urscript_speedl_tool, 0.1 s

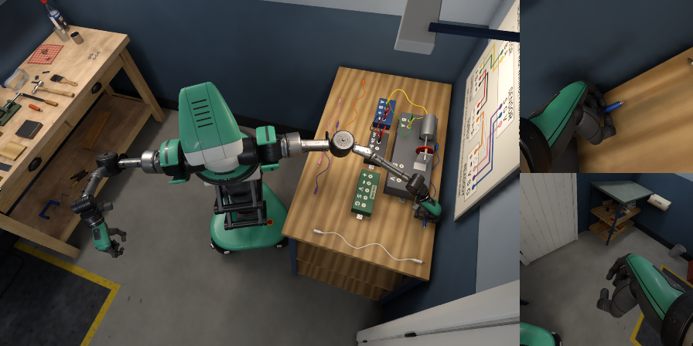R -653 1116 353, 35 94 3, 1 3 -100, 10, tips 18 29 107, 17 65 108, 6 44 74, -10 40 66, -22 39 59. L 568 1353 492, -10 98 -20, -93 -2 36, 9, tips 18 -30 106, 18 -63 107, 7 -43 74, -10 -40 66, -21 -39 59. Base. Camera 1347, -10 86 50, 99 11 0

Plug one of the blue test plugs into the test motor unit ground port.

speedl(in_tool([0.000, 0.000, 0.000, 0.00, 0.00, 0.00]), a=5) # right
rq_move(229) # right
set_thumb([0.000, 0.000, 0.000]) # right
set_index([0.000, 0.000, 0.000]) # right
set_middle([0.000, 0.000, 0.000]) # right
set_ring([0.000, 0.000, 0.000]) # right
set_little([0.000, 0.000, 0.000]) # right
speedl(in_tool([0.000, 0.000, 0.000, 0.00, 0.00, 0.00]), a=5) # left
rq_move(231) # left
set_thumb([0.000, 0.000, 0.000]) # left
set_index([-0.009, -0.007, 0.010]) # left
set_middle([0.000, 0.000, 0.000]) # left
set_ring([0.000, 0.000, 0.000]) # left
set_little([0.000, 0.000, 0.000]) # left
set_base([0.000, 0.000, 0.00])
